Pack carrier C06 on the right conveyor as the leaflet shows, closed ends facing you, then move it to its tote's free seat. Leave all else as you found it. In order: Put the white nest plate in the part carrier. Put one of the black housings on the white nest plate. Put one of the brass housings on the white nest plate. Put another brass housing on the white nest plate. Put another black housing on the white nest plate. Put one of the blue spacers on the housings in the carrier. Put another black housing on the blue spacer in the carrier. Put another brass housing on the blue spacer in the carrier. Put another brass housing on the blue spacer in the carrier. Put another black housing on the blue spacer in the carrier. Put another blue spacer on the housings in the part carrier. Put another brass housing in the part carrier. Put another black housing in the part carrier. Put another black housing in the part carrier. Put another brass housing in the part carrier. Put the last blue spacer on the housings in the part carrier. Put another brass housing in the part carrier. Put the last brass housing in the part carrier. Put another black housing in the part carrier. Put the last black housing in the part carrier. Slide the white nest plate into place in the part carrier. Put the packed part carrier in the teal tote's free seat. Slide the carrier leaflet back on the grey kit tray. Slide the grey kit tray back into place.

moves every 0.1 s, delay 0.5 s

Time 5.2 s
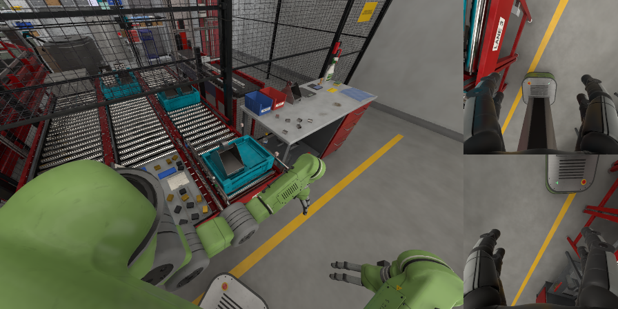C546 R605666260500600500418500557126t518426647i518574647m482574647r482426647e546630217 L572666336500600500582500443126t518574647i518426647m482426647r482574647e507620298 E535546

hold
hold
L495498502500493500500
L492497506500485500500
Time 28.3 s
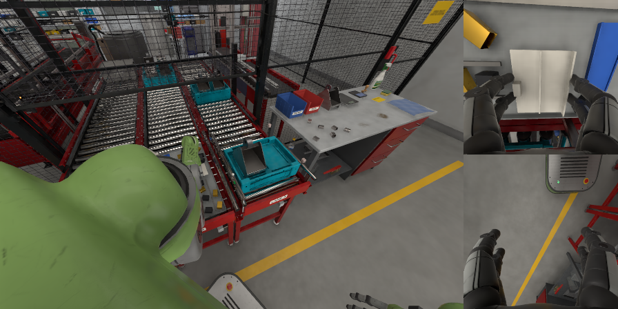C546 R608668244500600500427500568126t518426647i518574647m482574647r482426647e544631210 L442700414499600505463495593087t518552647i518449646m482449647r482552647e459617338 E543546

L535454480498500499500
L538457481498500498500
L540458482
L544461483499500498500
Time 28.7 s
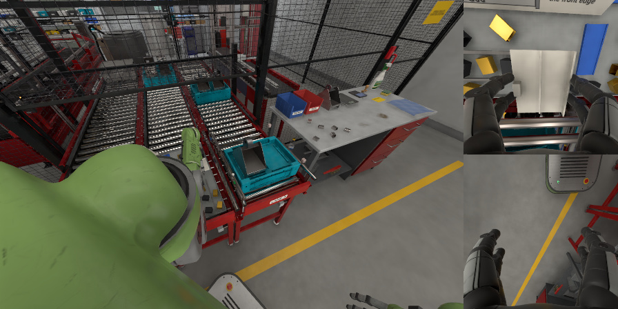C546 R608668244500600500427500568126t518426647i518574647m482574647r482426647e544631210 L448683411498600506463494593087t518552647i518449646m482449647r482552647e463618331 E543546

L547465484499500497500
L550469485499500497500
L553473487500500497500
Re500501500 L556478490501500496500e518488498
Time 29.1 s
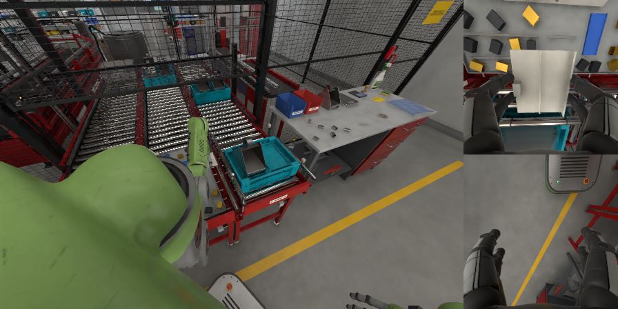C546 R608668244500600500427500568126t518426647i518574647m482574647r482426647e544631210 L463663403500600506463495593087t518552647i518449646m482449647r482552647e468615324 E543546

L558485492500500496500
L559495495501500497500
L557505498501500497500
L552513500501500497500
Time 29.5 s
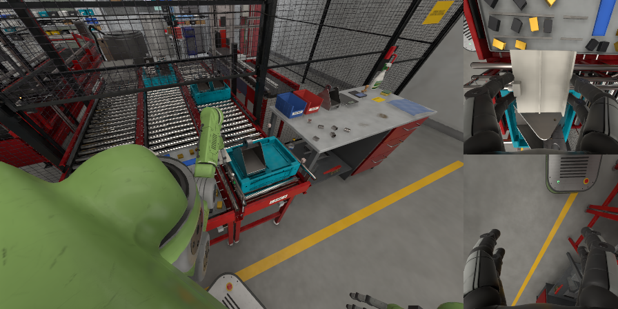C546 R608668244500600500427500568126t518426647i518574647m482574647r482426647e544631210 L483648396503600506462496592087t518552647i518449646m482449647r482552647e475609320 E543546

L546517502502500497500
L538517502
L529515502502500498500
L519511502
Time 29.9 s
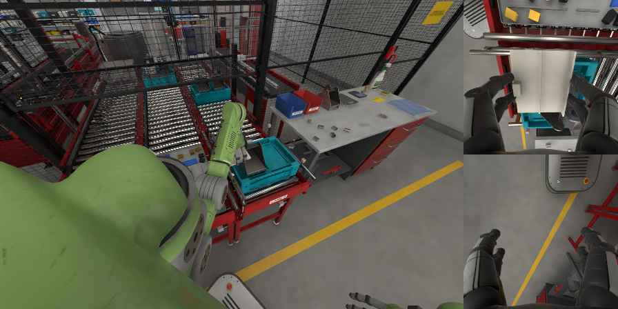C545 R608668245500600500427500568126t518426647i518574647m482574647r482426647e544632211 L509642394507599508462496592087t518552647i518449646m482449647r482552647e484607320 E543546

L510508501
L504505500
hold
hold
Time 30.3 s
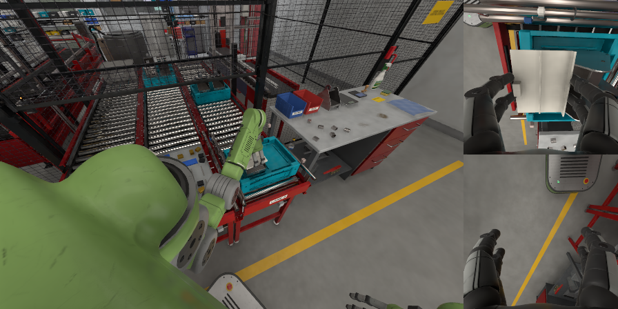C546 R607668244500600500427500568126t518426647i518574647m482574647r482426647e544632210 L529649394510599509462496592087t518552647i518449646m482449647r482552647e492611322 E543546

hold
hold
hold
hold
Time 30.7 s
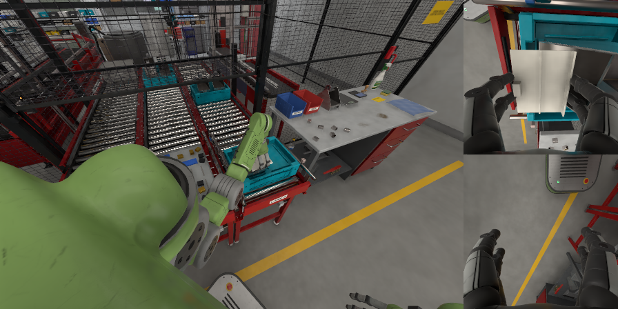C546 R607668244500600500427500568126t518426647i518574647m482574647r482426647e543632210 L535654395511599510461495592087t518552647i518449646m482449647r482552647e495613323 E543546

L499499499
L498499499
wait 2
L500499499
L500500499
L500506500
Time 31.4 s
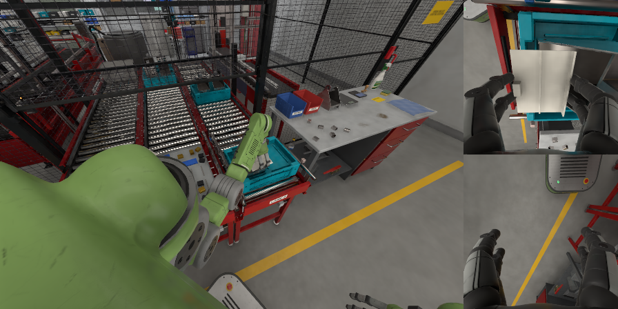C546 R608668244500600500427500568126t518426647i518574647m482574647r482426647e544632210 L535654395511599510462495592087t518552647i518449646m482449647r482552647e494614323 E543546

L500511500
L499510500
L498506501500500499500
hold
L498499499
L498499498
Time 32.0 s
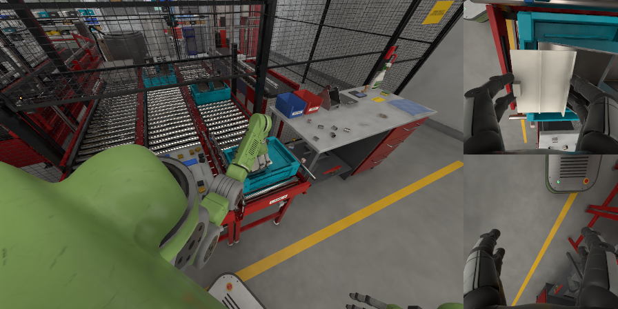C546 R608668244500600500427500568126t518426647i518574647m482574647r482426647e544632210 L535655395511599510462495592087t518552647i518449646m482449647r482552647e494614323 E543546

L497499497500500501500
L498500498499500503500
L499501499498500504500
L499502499498500505500
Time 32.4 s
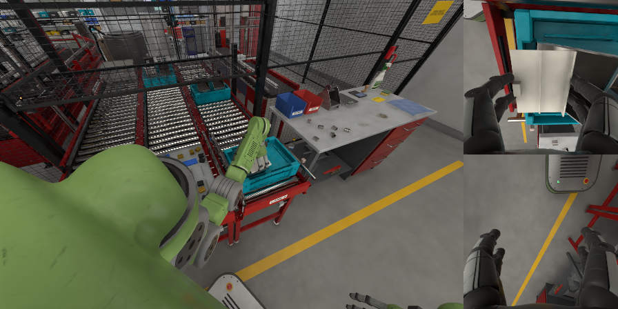C546 R608668244500600500427500568126t518426647i518574647m482574647r482426647e544632210 L535658396512599510461495592087t518552647i518449646m482449647r482552647e494616323 E543546

L499502499498500506500
L499502499498499505500
L499502499498499505500
L499504499
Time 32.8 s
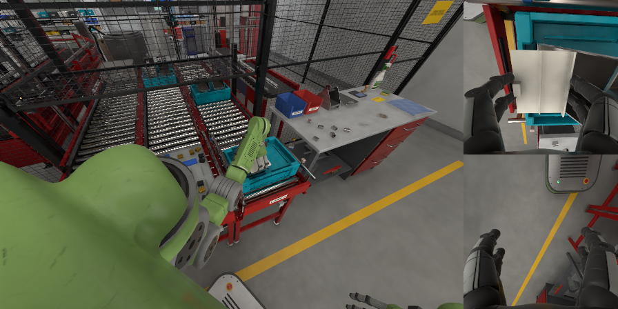C546 R607668244500600500427500568126t518426647i518574647m482574647r482426647e543632210 L534658396510599509462495592087t518552647i518449646m482449647r482552647e494615323 E543546

L500506500499500502500
L499510501
L498514501
L498517502
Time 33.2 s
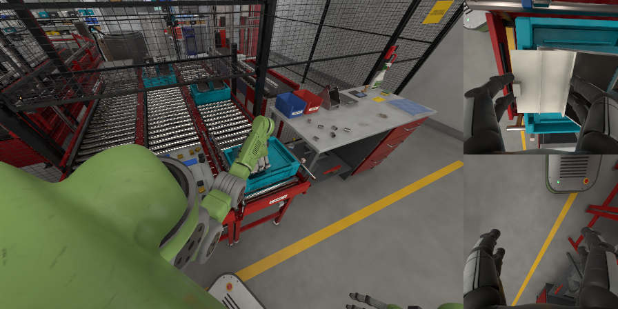C546 R607668244500600500427500568126t518426647i518574647m482574647r482426647e543632210 L534660396502600506462495593087t518552647i518449646m482449647r482552647e497613325 E543546

L498519502
L498519501
L498516501
L498511501
